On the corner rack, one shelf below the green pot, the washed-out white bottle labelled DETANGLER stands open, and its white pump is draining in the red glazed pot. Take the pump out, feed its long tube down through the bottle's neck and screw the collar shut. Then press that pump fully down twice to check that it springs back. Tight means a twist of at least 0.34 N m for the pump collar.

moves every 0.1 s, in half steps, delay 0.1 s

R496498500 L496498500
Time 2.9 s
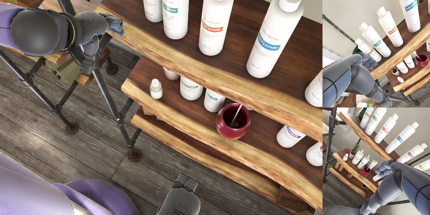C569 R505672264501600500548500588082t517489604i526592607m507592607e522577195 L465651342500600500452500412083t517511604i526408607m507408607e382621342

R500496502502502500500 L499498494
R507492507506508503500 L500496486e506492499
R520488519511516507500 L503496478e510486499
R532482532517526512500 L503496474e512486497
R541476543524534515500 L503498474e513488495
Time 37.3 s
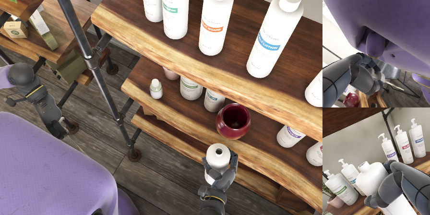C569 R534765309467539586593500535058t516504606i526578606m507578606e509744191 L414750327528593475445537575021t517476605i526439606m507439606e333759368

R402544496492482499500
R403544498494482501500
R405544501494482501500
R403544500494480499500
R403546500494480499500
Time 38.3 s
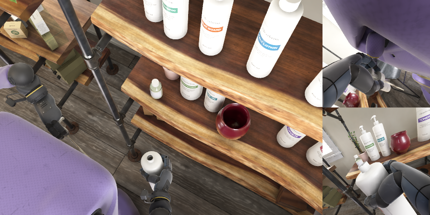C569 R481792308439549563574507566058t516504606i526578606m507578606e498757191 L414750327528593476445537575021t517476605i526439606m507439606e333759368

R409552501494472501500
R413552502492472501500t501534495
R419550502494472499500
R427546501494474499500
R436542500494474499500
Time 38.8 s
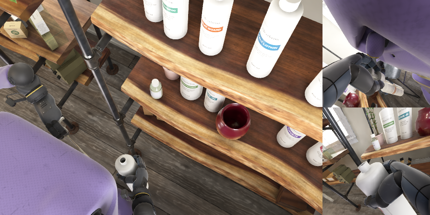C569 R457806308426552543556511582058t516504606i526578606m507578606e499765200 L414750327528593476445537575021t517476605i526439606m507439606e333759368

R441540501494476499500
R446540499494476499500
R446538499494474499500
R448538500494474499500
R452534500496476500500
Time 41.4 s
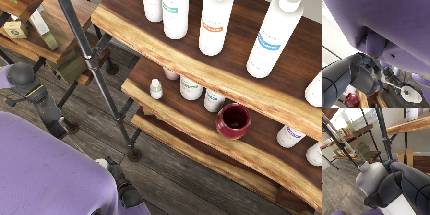C569 R433825308416554509522519596058t517504606i526578606m507578606e498777218 L414750327528593475445537575021t517476605i526439606m507439606e333759368

Re445514475
R498496500e440514477
Re434516478
Re426516481
R500498500e419514484
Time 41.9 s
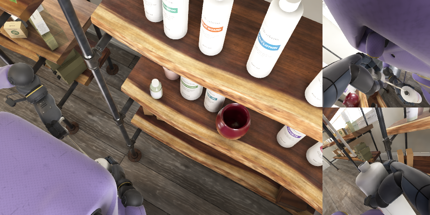C569 R433825308416554509523519596058t517504606i526578606m507578606e485780212 L414750327528593475445537575021t517476605i526439606m507439606e333759367

R500496500502500498500e419510490
R500498498e446506497
Re478502501
hold
hold
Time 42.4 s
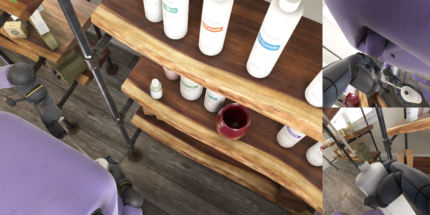C569 R433825308417554509523518596058t517504606i526578606m507578606e469782209 L414749327528593475445537575021t517476605i526439606m507439606e333759368

L500498500
L500500500
L502500500502500502500
L502502502
R500496500 L504506502502500502500
L504510500
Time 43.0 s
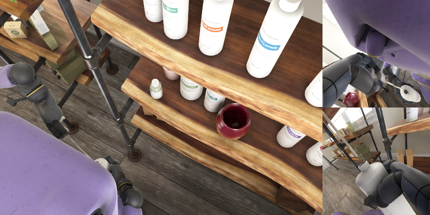C569 R433825308417554509523519596058t517504606i526578606m507578606e469782209 L414750328527593476444536575021t517476605i526439606m507439606e333759368

R500494500 L504512497500500502500
L505516495
R498492500 L507524493
R498490500 L509530489
R496488502 L512542485
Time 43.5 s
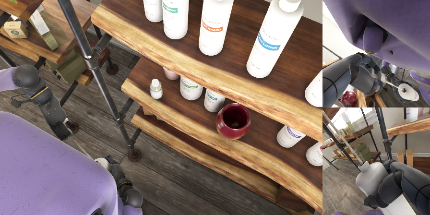C569 R433824308417554509523519596058t517504606i526578606m507578606e469782209 L415755327526594476444535575021t517476605i526439606m507439606e333761366

R496486502 L514552484
R496484503 L517564480
R496484503 L519570478500500500500
R496484503 L519570476498500500500
R496482502 L519570478
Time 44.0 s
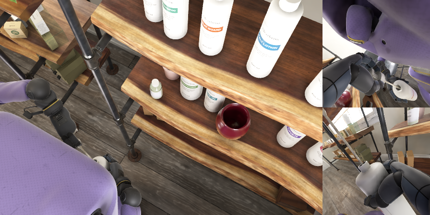C569 R432821309417554509523519596058t517504606i526578606m507578606e468783210 L420770323526593476444535575021t517476605i526439606m507439606e333768359

R496484502 L517564480
R496486502 L514556482
R498488502 L512544485
R498490502 L510534487
R498492500 L509524491
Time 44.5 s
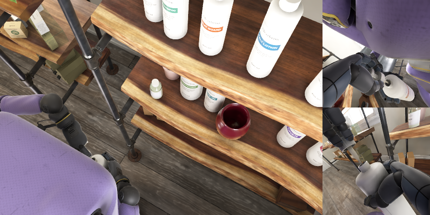C569 R431817310417554509523519596058t517504606i526578606m507578606e467783210 L424787319526593475444536575021t517476605i526439606m507439606e333774352

R498492500 L505520493
L503512494
L502506496
Rt500534495 L500502498
hold
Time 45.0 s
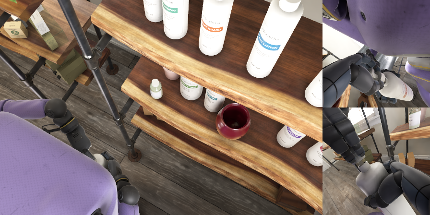C569 R431816311417554509523519596058t517504606i526578606m507578606e466783210 L426792317526593475444536575021t517476605i526439606m507439606e334776350

hold
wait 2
L500498500
L500500500
L500502500
L498504500
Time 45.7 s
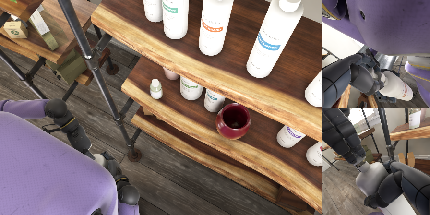C569 R431816311416554509523519596058t517504606i526578606m507578606e466783210 L426793317526593475444536575021t517476605i526439606m507439606e333776350

L498504500
L500506498
L502506496
L502508496
L503508494
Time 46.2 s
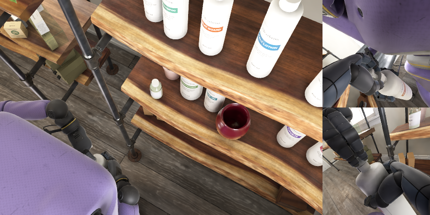C569 R431816311416554509523519596058t517504606i526578606m507578606e466783210 L426795317526593475444536575021t517476605i526439606m507439606e333777349

L503510494
L503510494
L500506496
L500502498
hold
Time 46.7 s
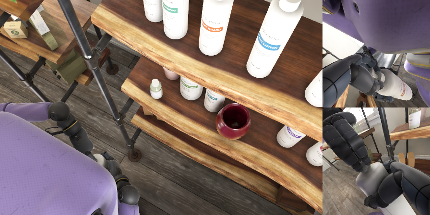C569 R431816311417554509523519596058t516504606i526578606m507578606e466783210 L427797316526593475444536575021t517476605i526440606m507439606e334777348

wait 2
R500494500500496500500 L500500498502506500500
R500494500498492502500 L500500498504514497500
R500496498496488503500 L500500500507526493500e523500509
R500496498496482503500 L498502498509536491500
R500498500493476505500 L500502498514546488500
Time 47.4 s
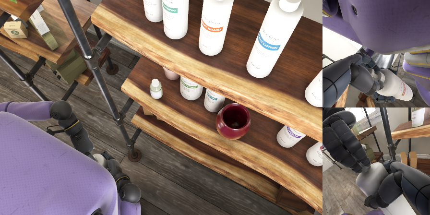C569 R431816310415553504517521596058t516504606i526578606m507578606e469784212 L427797316527593474453536581021t517476605i526440606m507440606e336777349

R500496500493472507500 L500500498516552486500
R500496498493472507500 L500500498516556486500
R500496498493472507500 L500500498516556486500
R500498500493472507500 L500500498516556484500
R502498500493472505500 L498500498516556484500
